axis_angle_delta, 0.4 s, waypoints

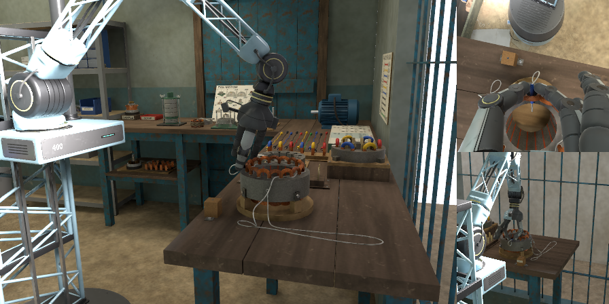R 649 186 138, -30 -9 -95, -30 95 0, 7, tips 0 -18 176, 30 96 176, 0 12 178, -30 99 175. Base. Camera 1075 -780 406, -42 88 -22, 90 43 -3

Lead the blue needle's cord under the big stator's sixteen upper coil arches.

position: 1.8 0.4 2.9; rotation: 0.45 -0.87 0.19 11.7; gripper: 1.1; thumb: 0.0 0.0 0.0; index: 0.0 1.6 -0.9; middle: 0.0 0.3 0.0; ring: 0.0 1.4 -0.9
base: 0.0 0.0 0.0
